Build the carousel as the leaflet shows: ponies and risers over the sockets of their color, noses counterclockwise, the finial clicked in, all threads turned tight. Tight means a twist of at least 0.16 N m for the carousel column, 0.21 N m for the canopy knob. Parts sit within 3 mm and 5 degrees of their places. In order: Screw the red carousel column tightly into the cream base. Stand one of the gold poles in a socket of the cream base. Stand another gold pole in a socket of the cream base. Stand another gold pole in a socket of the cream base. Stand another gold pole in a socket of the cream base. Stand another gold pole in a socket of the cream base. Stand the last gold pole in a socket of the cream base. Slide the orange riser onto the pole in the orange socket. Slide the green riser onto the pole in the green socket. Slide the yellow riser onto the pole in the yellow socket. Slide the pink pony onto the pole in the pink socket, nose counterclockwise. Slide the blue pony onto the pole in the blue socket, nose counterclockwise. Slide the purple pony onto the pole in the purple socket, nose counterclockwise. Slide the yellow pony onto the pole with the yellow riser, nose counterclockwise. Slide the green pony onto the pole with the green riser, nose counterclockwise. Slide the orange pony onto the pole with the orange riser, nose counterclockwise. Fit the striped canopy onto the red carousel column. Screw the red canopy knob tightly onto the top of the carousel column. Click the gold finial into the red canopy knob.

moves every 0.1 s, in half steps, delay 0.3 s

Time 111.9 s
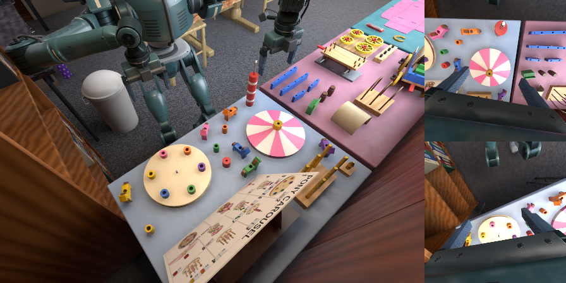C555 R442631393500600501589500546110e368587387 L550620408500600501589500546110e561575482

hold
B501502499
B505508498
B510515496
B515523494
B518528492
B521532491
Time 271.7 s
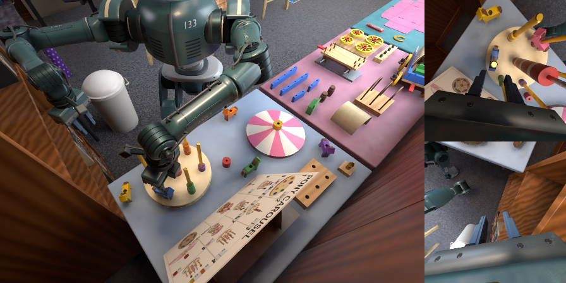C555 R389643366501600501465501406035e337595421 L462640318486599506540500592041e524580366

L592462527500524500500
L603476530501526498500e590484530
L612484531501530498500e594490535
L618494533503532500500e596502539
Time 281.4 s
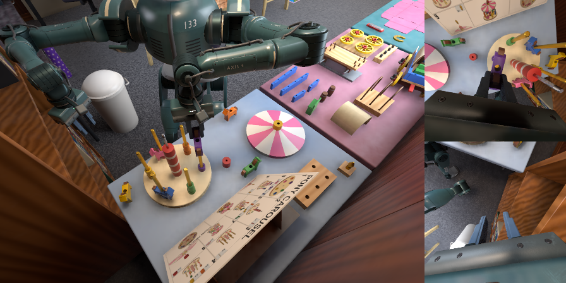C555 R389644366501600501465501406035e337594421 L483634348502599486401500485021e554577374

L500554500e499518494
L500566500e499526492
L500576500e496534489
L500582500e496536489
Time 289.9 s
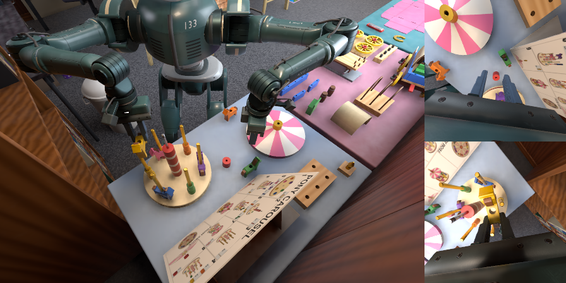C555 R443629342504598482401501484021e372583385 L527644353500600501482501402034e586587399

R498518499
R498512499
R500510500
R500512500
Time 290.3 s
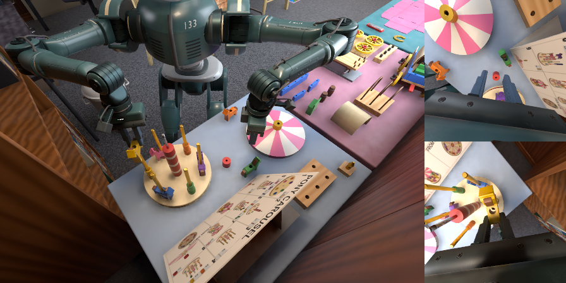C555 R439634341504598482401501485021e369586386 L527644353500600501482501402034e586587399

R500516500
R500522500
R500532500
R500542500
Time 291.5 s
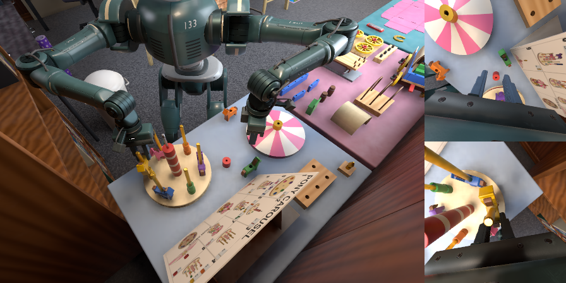C555 R439658342504598482401501485021e369597385 L527644353500600501482501402034e586587399

R500508500
hold
hold
R499504502500500500514
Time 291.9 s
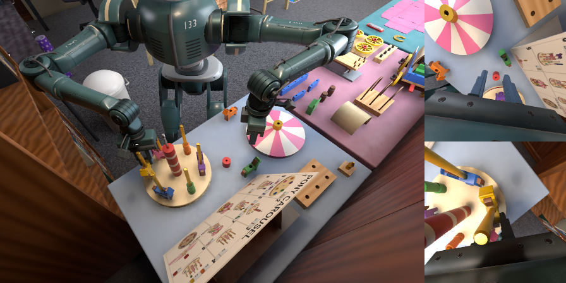C555 R439663342504598482401501485021e369599384 L527644353500600501482501402034e586587399

hold
R500502500
hold
R500492500 L500502497500496500507
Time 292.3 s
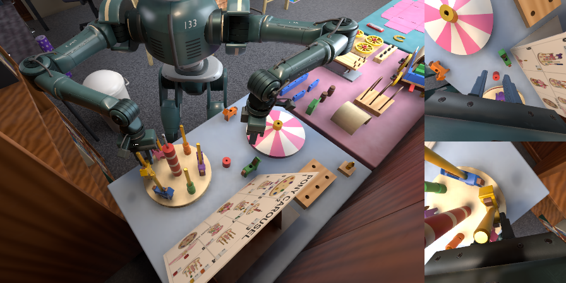C555 R439663342504598482401501485031e368600385 L527644353500600501482501402034e586587399

R500480500 L499506494500490497500
R499460504 L498516486499478494500
R497440510502498501500 L496524479500462490500
R489434532504494501500 L494534471501446488500
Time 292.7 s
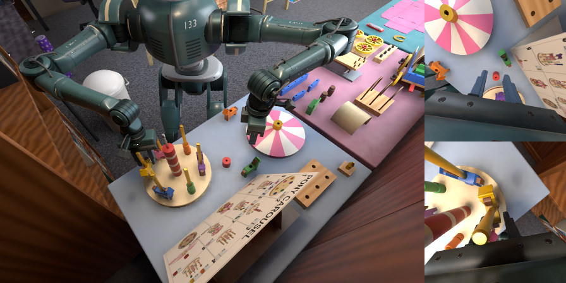C555 R439663342504598482401501485035e369599385 L527644353500600501483501401034e586587399

R475444566507488500500 L492540464502434484500e459494452
R457460590509480502500 L492544464505432484500e453494450
R438474599510474503500 L491540466504436485500
R419482591512472504500 L493536472504448488500
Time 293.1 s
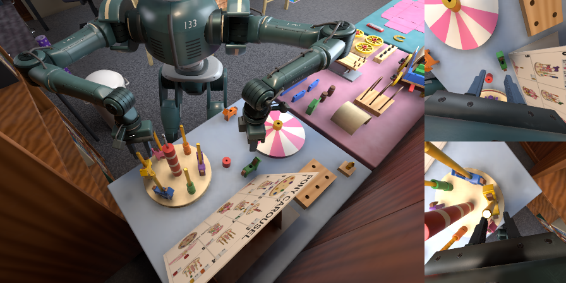C555 R437651346504599483402501482035e364593388 L527650348507600503515502401041e580587391

R403484575512472504500e419496587 L494534481503466492500
R390484550514470505500 L497532488502482497500
R381486525514470505500 L499528494
R383488502512474504500 L500522497
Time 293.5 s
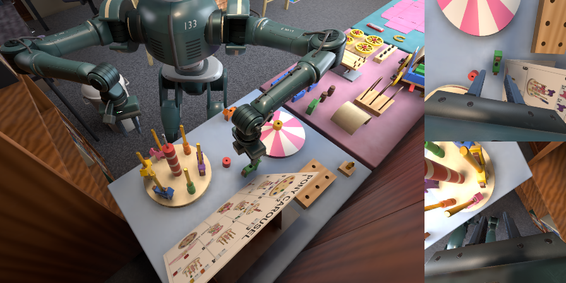C555 R423645365504599491406501465035e348592403 L525658341515598511554501416041e572588382

R394492485509480504500 L498512499
R419502481505488504500
R449512484
R474514491502498501500
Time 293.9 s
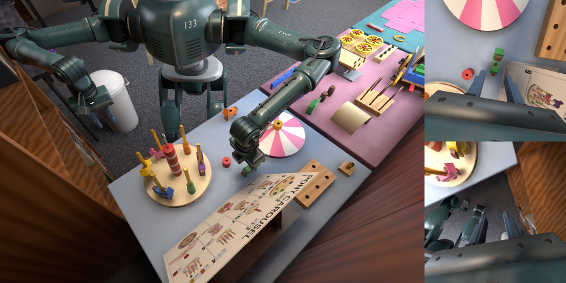C555 R399642369502600499415501447035e338594418 L525663340515598512558501419041e571590381

R491508496
hold
hold
L500514500498498499500
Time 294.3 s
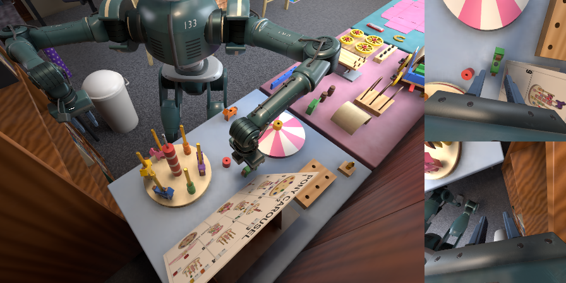C555 R389644366501600501417502444035e337595421 L525663340515598512558501419041e571590381

L500532500
L500556500
L500566500
L500560500
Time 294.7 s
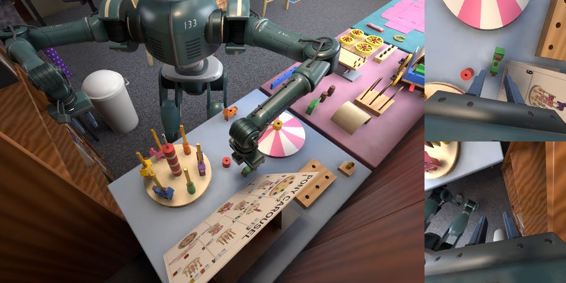C555 R389644366501600501417501444035e337595421 L525666340516598512559500419041e570591381

L500542500
L500522500
L500508500
hold
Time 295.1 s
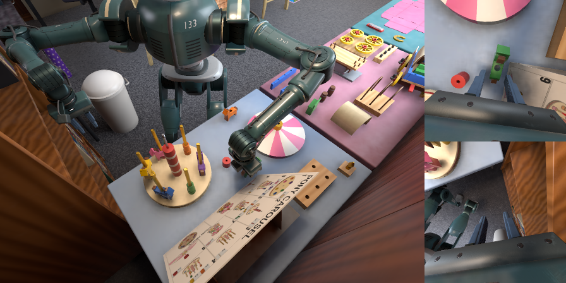C555 R389644366501600501417501444035e337595421 L525678340516598512559500419041e569597379

L500500500500500500460
L500500500500500500460
L500500500500500500462
hold
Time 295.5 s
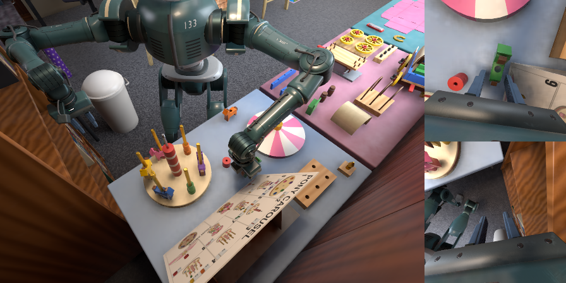C555 R389644366501600501417501444035e337595421 L525679340516598512559500419037e569597379

hold
hold
hold
hold
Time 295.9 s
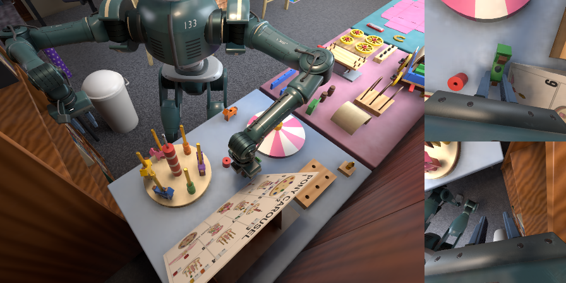C555 R389644366501600501417501444035e337595421 L525679340516598512559500419021e569597379

L500486500
L498470499e502478504
Re499496502 L489444494
L477424490
L460410480
L443410472500498500500
L428412463500496500500
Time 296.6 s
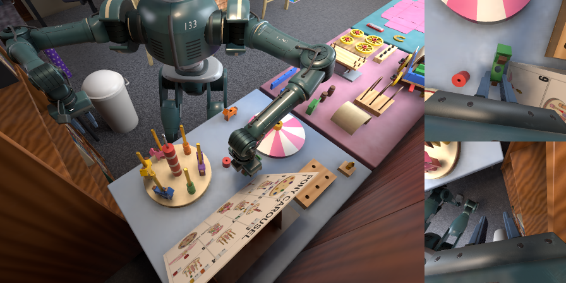C555 R389644366501600501417501444035e337595421 L524673339516598512559500419021e569593379

L420420460
L417424457500498500500
L415428456500498500500
L415430456500496500500
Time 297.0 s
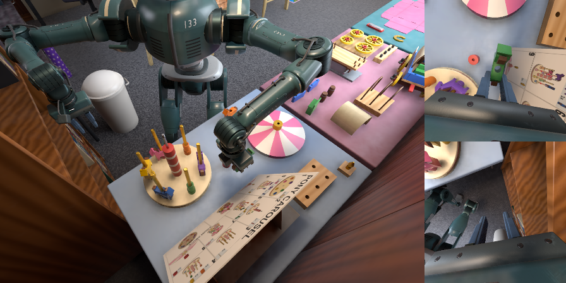C555 R389644366501600501417501444035e337594421 L513655334516598512560500420021e561586375

L415430456
L417430457500498500500
L421436458498498499500
L435452466
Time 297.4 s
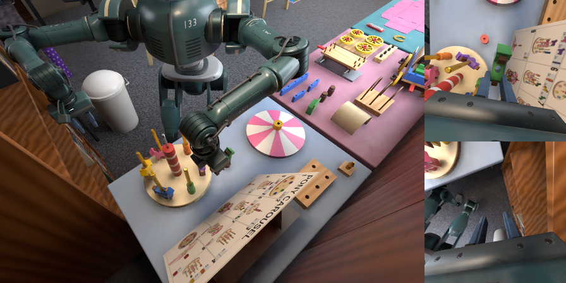C555 R389644366501600501417501444035e337594421 L493637323515598513562501421021e537580367

L452472474500498500500
L474496485
L488512493
L498512496
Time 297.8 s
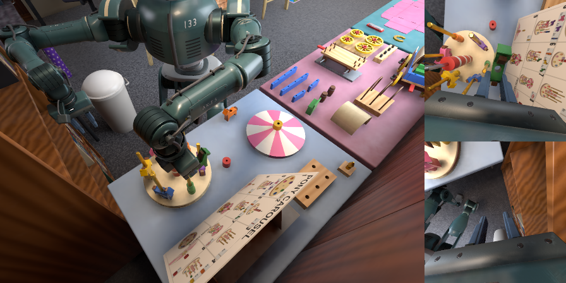C555 R389644366501600501417501444035e337594421 L479626316516598513562500422021e519579366

hold
L500502500
hold
hold
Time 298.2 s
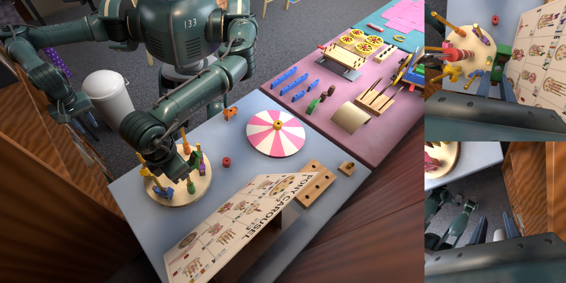C555 R389644366501600501417501444035e337594421 L475627314515598513563500422021e512580366

hold
L494506505
L488512513499500502500e512494501
L483522520
L484526521
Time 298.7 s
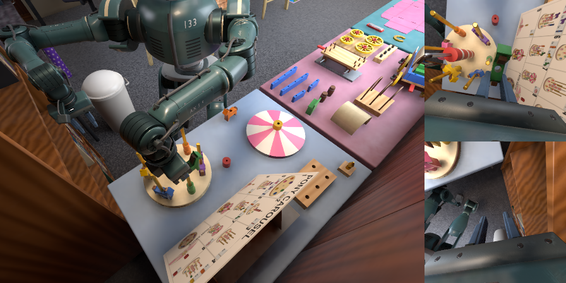C555 R389644366501600501417501444035e337594421 L475627314515598513563500422021e512580366

L488526513500500500500
L494522505
L499518502
L500514500
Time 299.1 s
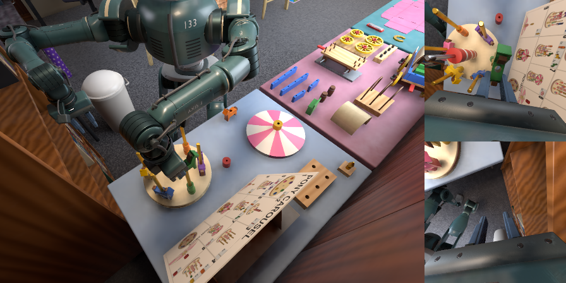C555 R389644366501600501417501444035e337595421 L472631318515598512563500422021e515580366

L500510500
L500510500
L500514500
L500522500
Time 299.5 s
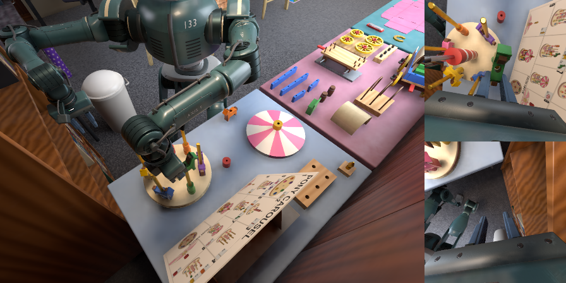C555 R389644366501600501417501444035e337595421 L471635318515598512563500422021e515582366

L500532500
L500544500
L500556500
L502564501e505526496
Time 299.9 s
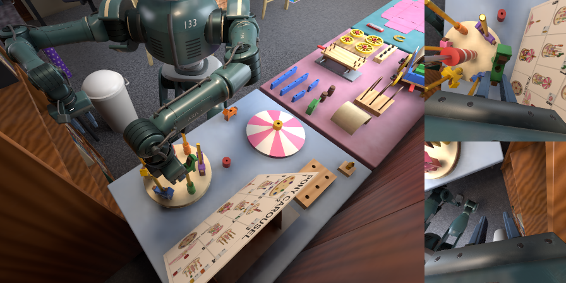C555 R389644366501600501417501444035e337595421 L471639318515598512563500422021e516585365

L500566500e504528498
L500564500e500528497
L500554500
L500540500
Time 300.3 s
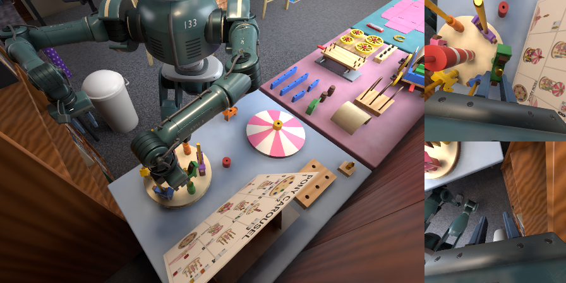C555 R389644366501600501417501444035e337595421 L472651318515598512563500422021e517590364

L500526500
L500516500
L500508500
hold
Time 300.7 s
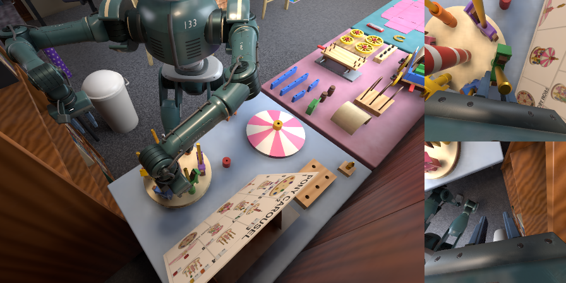C555 R389644366501600501417501444035e337595421 L472661318515598512563500422021e516595364

hold
L500504500500500500514
hold
hold
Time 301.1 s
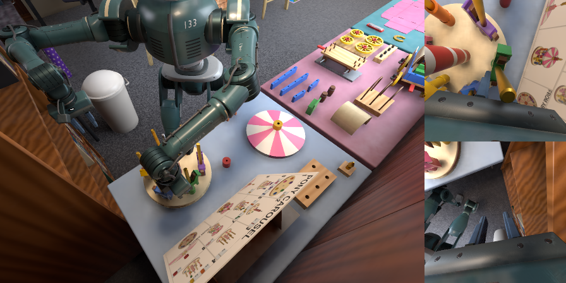C555 R389644366501600501417501444035e337595421 L472662318515598512563500422021e516595364

hold
R506500502500498500507 L500492500
R516502505498494499500 L500478500
R534504511497486498500 L500450500
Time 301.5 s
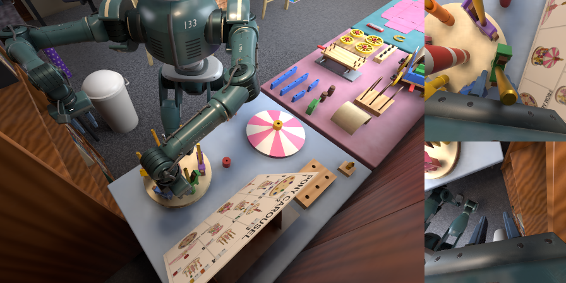C555 R389644366501600501417501444035e337595421 L472663319515598512563500422035e516596364

R557508518497474498500 L500418500
R582510524495464496500e516494465 L499396502e500442510
R601514529494456495500e525494454 L500386500
R612514534495452494500e535498441 L510394503499500502500
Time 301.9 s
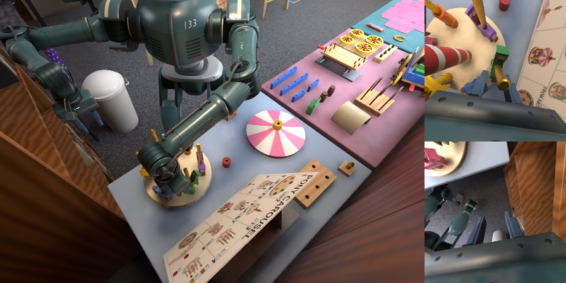C555 R396645368502600500424501436042e338595418 L471653318515598512563500422035e517591364

R615514537495450494500e543502432 L527422508498502503500
R618514536496450492500e551498428 L556458515496502505500
R618516536496450492500 L586490522495502506500
R618516536497450490500 L611512526493502510500
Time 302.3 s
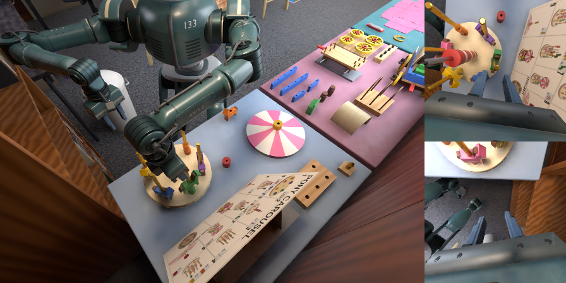C555 R418647375507600497449501414042e345594407 L474632319514598511562500422035e520579366

R617514538497450490500 L618526529493502510500
R617516538499448492500 L620528530493504510500
R617516538499448492500 L619530532493504510500e628516556
R617516538500450490500 L616530529493502510500e615518564
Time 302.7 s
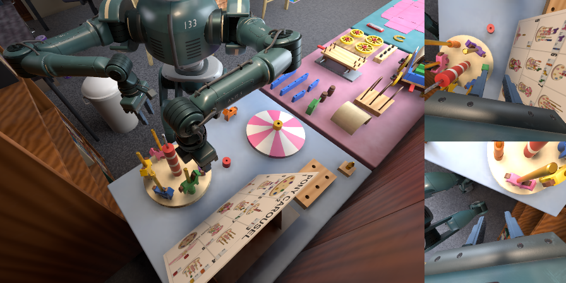C555 R443650383514599498484501401042e360595391 L495633324508600506561500421035e547578371

R616514539502450491500 L607528528494502508500e599524565
R616514539502450491500 L582528521496502505500e572526551
R617514538502450491500 L550530513e538520529
R614516538504450491500 L524524505e514512511
